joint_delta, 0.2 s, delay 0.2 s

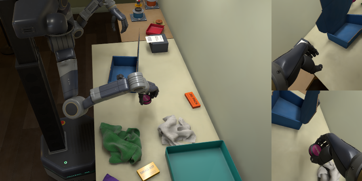R joints 82 42 -59 94 70 -91 -52, 428 -363 112, 1 0 -100, 71 71 1, 52, tips 16 14 124, 21 81 125, 4 81 125, -12 75 122, -27 77 109. L joints 55 31 -36 105 58 -105 -27, 426 244 151, -13 -16 -98, -78 62 0, 40, tips 15 -20 124, 21 -74 125, 4 -75 125, -12 -75 122, -28 -77 109. Torso joints 616. Base. Camera 140 -1222 1034, 19 70 -69, 96 -26 0

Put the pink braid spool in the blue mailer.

R650439437622549359375486t501514498i500492499m500494499r500500500l500500500 L500500500499500500500499t500500500i500500500m500500500r500500500 B500500500
